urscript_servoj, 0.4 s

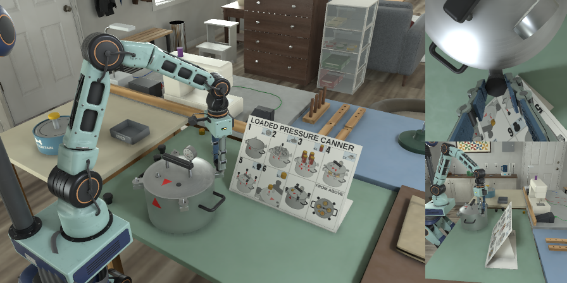R joints 1 22 -27 103 12 58 1, 460 -179 957, 0 0 -100, 55 83 0, 34. Torso joints 298. Base. Camera -410 -775 1692, 69 49 -53, 56 -83 -4
servoj([0.0156, 0.3816, -0.4688, 1.8030, 0.2026, 1.0049, 0.0224])
rq_move(193)
set_torso([0.298])
set_base([0.000, 0.000, 0.0000])

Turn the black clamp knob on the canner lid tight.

servoj([-0.1441, 0.4173, -0.6714, 1.8075, 0.3069, 1.0134, 0.8106])
rq_move(211)
set_base([0.000, 0.000, 0.0001])
